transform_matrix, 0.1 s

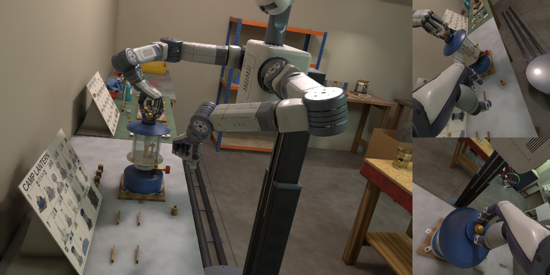R 475 3 1132, 0 0 -100, -100 3 0, 23, tips 15 27 124, 24 65 125, 6 66 126, -10 40 66, -21 39 60. L 344 278 1062, 0 0 -100, -27 96 0, 27, tips 15 -18 125, 15 -76 125, 6 -43 74, -10 -40 66, -21 -39 60. Base. Camera 506 1325 1538, -18 -93 -33, -98 14 15
right matrix: -0.032 -0.999 -0.001 0.475 -0.999 0.032 0.002 0.003 -0.002 0.001 -1.000 1.132; gripper: 0.023; thumb: 0.015 0.027 0.124; index: 0.024 0.065 0.125; middle: 0.006 0.066 0.126; ring: -0.010 0.040 0.066; little: -0.021 0.039 0.060
left matrix: -0.964 -0.266 0.004 0.344 -0.266 0.964 -0.002 0.278 -0.003 -0.003 -1.000 1.062; gripper: 0.027; thumb: 0.015 -0.018 0.125; index: 0.015 -0.076 0.125; middle: 0.006 -0.043 0.074; ring: -0.010 -0.040 0.066; little: -0.021 -0.039 0.060
base: 0.000 0.000 0.000

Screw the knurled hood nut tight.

right matrix: -0.033 -0.999 0.000 0.475 -0.999 0.033 0.002 0.003 -0.002 0.001 -1.000 1.132; gripper: 0.016; thumb: 0.015 0.029 0.124; index: 0.024 0.060 0.125; middle: 0.006 0.061 0.126
left thumb: 0.015 -0.019 0.125; ring: -0.010 -0.040 0.067
